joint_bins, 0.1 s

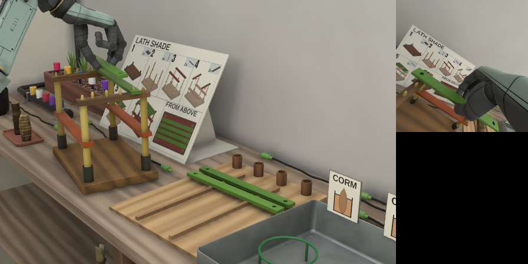R joints -25 22 118 -26 -97 23, 638 177 286, 17 -3 -98, 97 -18 17, 19, tips 19 37 148, 31 74 150, 8 75 149, -13 51 68. Torso joints 756. Base. Camera -10 -1100 585, 56 76 -33, 80 -60 -1

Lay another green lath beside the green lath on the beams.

128 127 128 128 130 129 10 128 128 128 128 128 128 128 128 128 128 128 128 128 128 128 128
